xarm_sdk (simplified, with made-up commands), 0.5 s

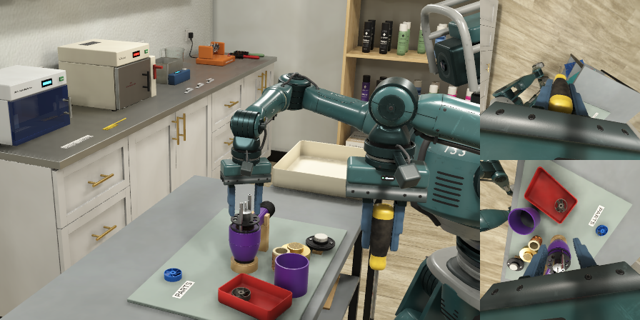R 447 -249 1033, 1 0 -100, 100 -9 1, 50. L 428 298 1215, 0 1 -100, 88 -47 0, 29. Base. Camera 890 998 1622, -31 -89 -33, -95 32 2
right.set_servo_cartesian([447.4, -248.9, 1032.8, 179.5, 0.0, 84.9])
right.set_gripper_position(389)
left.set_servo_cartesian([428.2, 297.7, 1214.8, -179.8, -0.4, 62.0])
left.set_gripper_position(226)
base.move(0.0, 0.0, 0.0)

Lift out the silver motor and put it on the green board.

right.set_servo_cartesian([417.3, -327.0, 1053.4, 179.6, -0.1, 51.1])
right.set_gripper_position(358)
left.set_servo_cartesian([428.2, 297.6, 1214.9, -179.8, -0.4, 62.0])
left.set_gripper_position(8)
